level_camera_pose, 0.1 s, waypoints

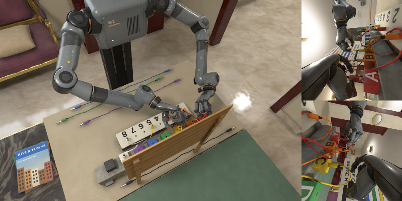R 147 848 369, 29 42 -86, 94 -28 19, 13, tips 17 26 108, 26 67 109, 6 44 75, -13 41 67. L 306 894 449, 19 40 -90, 77 51 39, 10, tips 15 -28 108, 26 -65 109, 6 -44 71, -13 -40 63. Base. Camera 1896, 3 86 52, 100 -3 0
R537712342529542414594472519013t500500500i500500500m500500500r500500500 L576723362519540410577551539010t500500500i500500500m500500500r500500500 B500500500

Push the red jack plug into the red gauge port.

R537712342529542414594472519014t500500499m500500499 L577721362518541411584541536009t502499500i500501500m500500504r500500503
